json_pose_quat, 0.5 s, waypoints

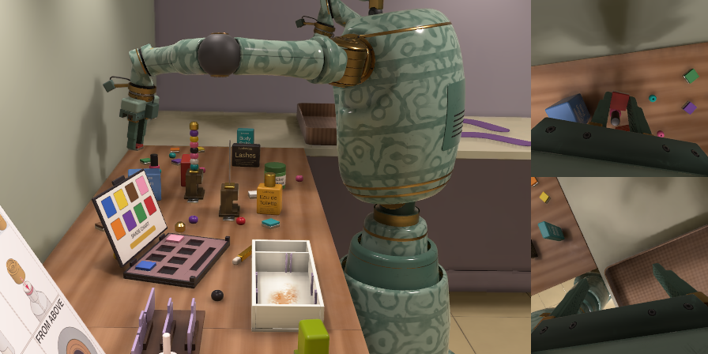R 409 -281 239, 25 9 -97, 34 -94 0, 110. L 571 420 109, 17 3 -98, 16 -99 0, 28. Base. Camera -485 1662 499, 46 -84 -28, -88 -48 2
{"right": {"position": [0.409, -0.281, 0.239], "rotation": [0.022, -0.976, -0.171, -0.130], "gripper": 0.110}, "left": {"position": [0.571, 0.420, 0.109], "rotation": [0.007, -0.993, -0.082, -0.086], "gripper": 0.028}, "base": [0.000, 0.000, 0.000]}

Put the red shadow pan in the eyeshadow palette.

{"right": {"rotation": [0.021, -0.976, -0.171, -0.131]}, "left": {"position": [0.454, 0.541, 0.113], "rotation": [0.008, -0.992, -0.097, -0.084], "gripper": 0.023}}
